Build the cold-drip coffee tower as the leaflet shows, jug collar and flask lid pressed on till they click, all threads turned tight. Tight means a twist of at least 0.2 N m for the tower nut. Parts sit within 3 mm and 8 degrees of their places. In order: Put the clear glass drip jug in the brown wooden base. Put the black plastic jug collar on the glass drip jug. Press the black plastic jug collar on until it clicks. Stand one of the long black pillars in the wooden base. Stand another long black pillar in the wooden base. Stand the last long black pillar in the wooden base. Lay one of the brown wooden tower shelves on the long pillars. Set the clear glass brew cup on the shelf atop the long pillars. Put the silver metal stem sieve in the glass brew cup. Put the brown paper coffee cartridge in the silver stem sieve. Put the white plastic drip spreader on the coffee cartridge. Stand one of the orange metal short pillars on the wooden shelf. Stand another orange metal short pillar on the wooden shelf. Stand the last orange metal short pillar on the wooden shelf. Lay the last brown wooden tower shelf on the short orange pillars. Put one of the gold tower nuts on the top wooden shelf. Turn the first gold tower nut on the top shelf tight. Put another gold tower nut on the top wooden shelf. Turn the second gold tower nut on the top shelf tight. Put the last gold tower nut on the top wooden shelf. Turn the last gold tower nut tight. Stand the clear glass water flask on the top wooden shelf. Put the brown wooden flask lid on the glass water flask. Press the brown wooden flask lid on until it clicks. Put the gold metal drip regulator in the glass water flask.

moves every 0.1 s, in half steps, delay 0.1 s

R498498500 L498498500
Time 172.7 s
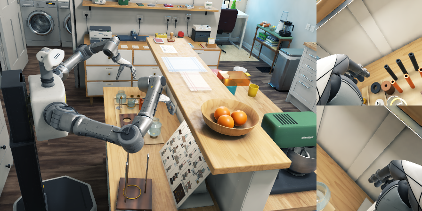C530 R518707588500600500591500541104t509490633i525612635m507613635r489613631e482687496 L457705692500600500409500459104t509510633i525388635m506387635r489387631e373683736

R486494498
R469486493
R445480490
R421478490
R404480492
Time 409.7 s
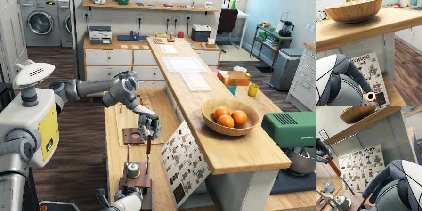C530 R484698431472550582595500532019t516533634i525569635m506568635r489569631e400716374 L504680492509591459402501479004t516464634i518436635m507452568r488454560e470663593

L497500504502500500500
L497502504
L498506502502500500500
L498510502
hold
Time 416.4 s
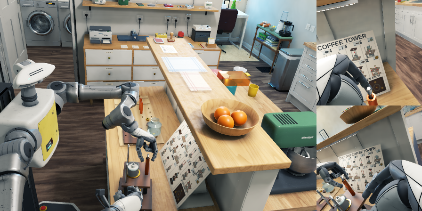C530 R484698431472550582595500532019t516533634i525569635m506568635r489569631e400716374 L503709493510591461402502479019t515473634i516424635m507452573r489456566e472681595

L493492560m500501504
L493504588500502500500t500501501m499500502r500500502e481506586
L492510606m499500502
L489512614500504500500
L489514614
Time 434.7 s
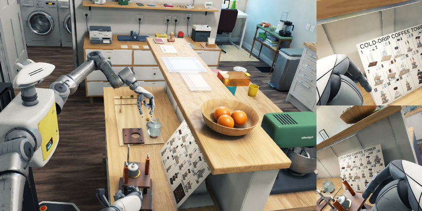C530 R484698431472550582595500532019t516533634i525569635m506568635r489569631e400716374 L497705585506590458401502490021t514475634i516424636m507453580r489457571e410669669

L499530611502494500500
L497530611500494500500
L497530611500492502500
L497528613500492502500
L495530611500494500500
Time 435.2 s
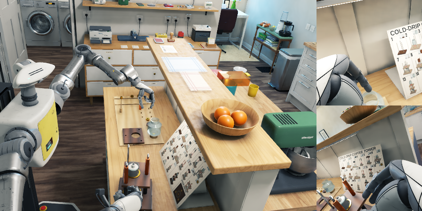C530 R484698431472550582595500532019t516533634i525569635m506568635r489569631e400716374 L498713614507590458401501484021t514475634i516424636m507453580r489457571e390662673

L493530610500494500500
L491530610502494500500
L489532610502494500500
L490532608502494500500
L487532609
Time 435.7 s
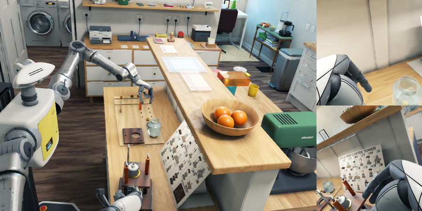C530 R484698431472550582595500532019t516533634i525569635m506568635r489569631e400716374 L496722643509590458402501479021t514475634i516424636m507453580r489457571e381657672

L485532609500496500500
L483532609500496500500
L481532608502496500500
L480534608502496500500
L476534604502496502500
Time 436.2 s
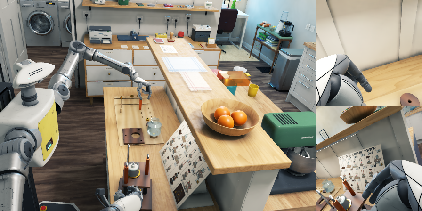C530 R484698431472550582595500532019t516533634i525569635m506568635r489569631e400716374 L492731672511590458403500476021t514475634i516424636m507453580r489457571e380657672

L471532599502496502500
L469526584
L471518560
L479510533
L490502513500498500500
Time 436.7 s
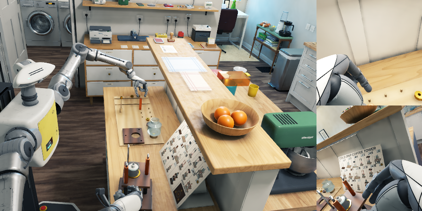C530 R484698432472550582595500532019t516533634i525569635m506568635r489569631e400716374 L485738694511591459403500474021t514475634i516424636m507453580r489457571e382661673

hold
hold
hold
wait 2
L496498497
hold
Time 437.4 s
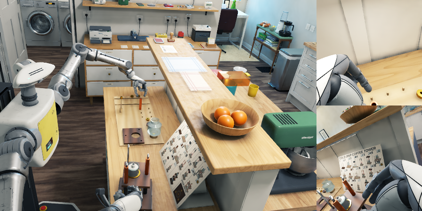C530 R484698432472550582595500532019t516533634i525569635m506568635r489569631e400716374 L485738694511590459404500473021t514475634i516424636m507453580r489457571e382661673

hold
L498498498
hold
L498500500t500499500i500502500
L498514500t501496500i500505500
L498528500
L498532500t501496501
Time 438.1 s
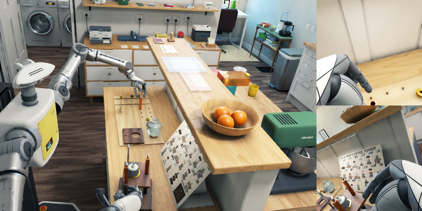C530 R484698431472550582595500532019t516533634i525569635m506568635r489569631e400716374 L485740694511590459404500473017t515473634i516426636m507453580r489457571e382661674

L498528500t500498500i500504499r500500499
L498518498t500493499i501509498m500500498r500500498
L496510497t500499500i500501500m500500501r501500500
Lm500500501r500500501
Li499495501
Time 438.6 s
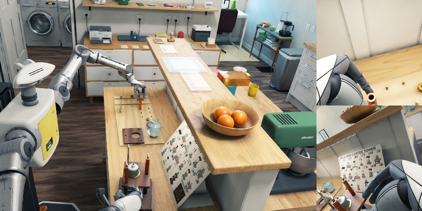C530 R484698432472550582595500532019t516533634i525569635m506568635r489569631e400716374 L485746694511590459404500473009t516468634i517432635m507453580r490457571e384664674

hold
hold
L500500500t501496500i500504500
Lt501494500i500505500
Lt501494500i501505500
L498498500502500498500t501495500i501506500
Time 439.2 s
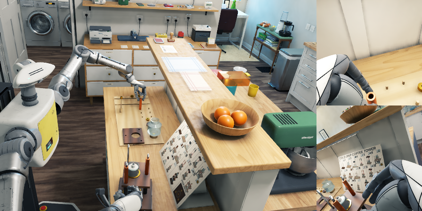C530 R484698431472550582595500532019t516533634i525569635m506568635r489569631e400716374 L485747694511590459404500473007t516466635i516433636m507453580r489456572e384664674

Lt500498499i500503499
Lt501494498i501507498m500500498r500500498
Lt501488496i502511496m500500496r500500497
L498494500t501486496i502512496r500500497
L496474499t501487496i502512496m500500496r500500497
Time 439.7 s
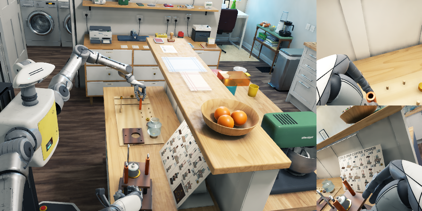C530 R484698432472550582595500532019t516533634i525569635m506568635r489569631e400716374 L485747694512591460404500473004t516464634i517435635m507453578r489456569e384664674

L499452496t501487496m500500497r500500497
L508440485t501488496m500500497r500500497
L517436470500502500500t501488496m500500497r500500497
L525434443
L526436421t501488496i501512496m500500497r500499497
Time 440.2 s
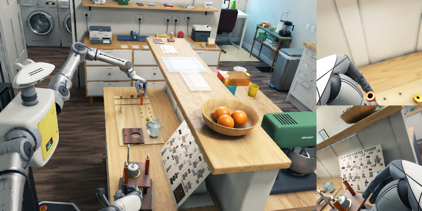C530 R484698432472550582595500532019t516533634i525569635m506568635r489569631e400716374 L487734690511591460404500474003t516463634i518435635m507453573r489456565e382660673

L524438407
L521444400t501488497m500500497r500499497
L518448397498502500500
L514452397498502500500t501488496m500499498r500499498
L512454397
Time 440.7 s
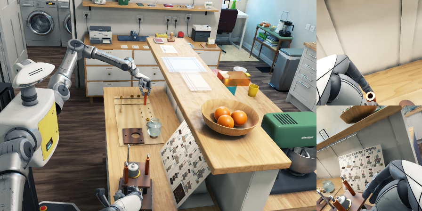C530 R484698431472550582595500532019t516533634i525569635m506568635r489569631e400716374 L494719665511591460403500474003t516463634i517435635m507453569r489455561e378654672

L510454396
L508456394498502500500
L506458392
L504460391
L502460393
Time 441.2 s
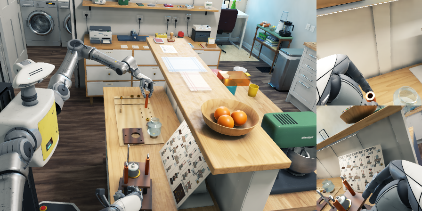C530 R484698431472550582595500532019t516533634i525569635m506568635r489569631e400716374 L497708637510591460403500475004t516463634i517435635m507452569r489454560e379654672

L500460393498502500500e542520502
L498462392
L498462391500504500500
L496466392
L494466392
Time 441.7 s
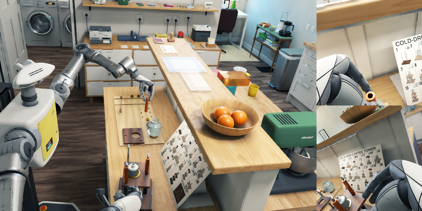C530 R484698431472550582595500532019t516533634i525569635m506568635r489569631e400716374 L497698608510591460403500476004t516463634i517435635m507452569r489454560e390659672

L492466392498502500500
L493466390
L491466389500502500500e600512467
L488468391
L486468391500502500500
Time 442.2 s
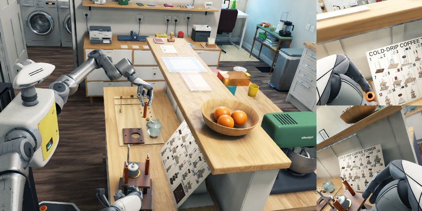C530 R484698431472550582595500532019t516533634i525569635m506568635r489569631e400716374 L496690579510591459403500477004t516463634i517435635m507452569r489454560e413665667

L486470391
L484472392498504500500
L482472392
L480472392e583476418
L478474391
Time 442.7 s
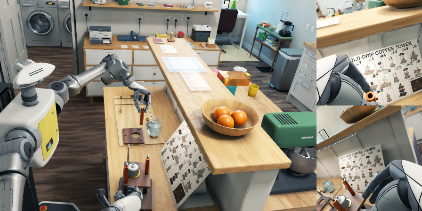C530 R484698431472550582595500532019t516533634i525569635m506568635r489569631e400716374 L493682550509591459402500479004t516463634i517435635m507452569r489454560e439664651

L476476391
L472478393500502500500t501488497m500500499r500499500
L469480396
L465486400
L464492405
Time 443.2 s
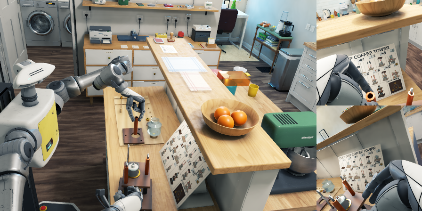C530 R484698431472550582595500532019t516533634i525569635m506568635r489569631e400716374 L486677520508591459402500480004t516463634i517435635m507452568r489454560e457656625

L466502430
L474510458
L484508483
hold
hold
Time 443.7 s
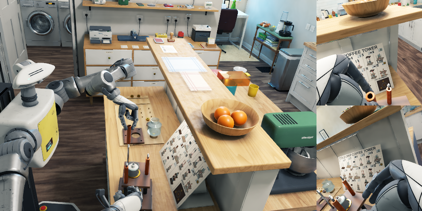C530 R484698431472550582595500532019t516533634i525569635m506568635r489569631e400716374 L480678506509591459402500480004t516463634i517435635m507452568r489453560e464652609

hold
hold
hold
L497498504
L497498506
hold
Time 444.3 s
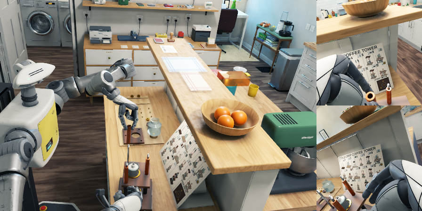C530 R484698431472550582595500532019t516533634i525569635m506568635r489569631e400716374 L480678507508591459402500480004t516463634i517435635m507452568r489453560e464652609

hold
hold
L498502502503500496500
L496508501
L496510501503500496500
L498510502
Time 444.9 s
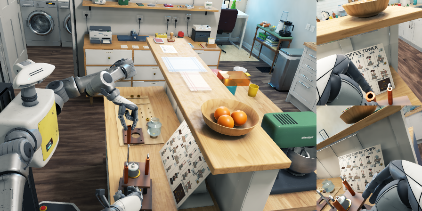C530 R484698431472550582595500532019t516533634i525569635m506568635r489569631e400716374 L480679507510591460402501480004t516463634i517435635m507452568r489453560e464653608

L498510502
L498510502
hold
hold
hold
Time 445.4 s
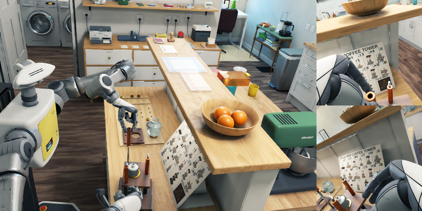C530 R484698431472550582595500532019t516533634i525569635m506568635r489569631e400716374 L480682507510591460402502480004t516463634i517435635m507452568r489453560e464654608

L498502502e500500500
L498508502502500500500e500500498
L498514502
L498518502
hold
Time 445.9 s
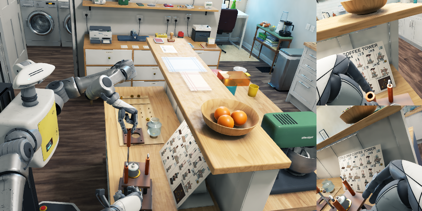C530 R484698431472550582595500532019t516533634i525569635m506568635r489569631e400716374 L480684507510592461402502480004t516463634i517435635m507452568r489453560e464654608

hold
L497500504t500493497i501506498
Lt500494498
Lt499504502i499495503m499501513r500503511
L497492504t499502503i499497503
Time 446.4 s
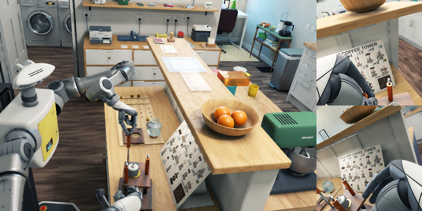C530 R484698431472550582595500532019t516533634i525569635m506568635r489569631e400716374 L480686506510592461402502480000t518456632i518443633m507452568r489453560e465655608

L497484504t500501502i500499502
L497486504i500504500
Li500505500
Lt501493498i501506498m500500499r500500499
Lt501492498i501507498m500500496r500500497
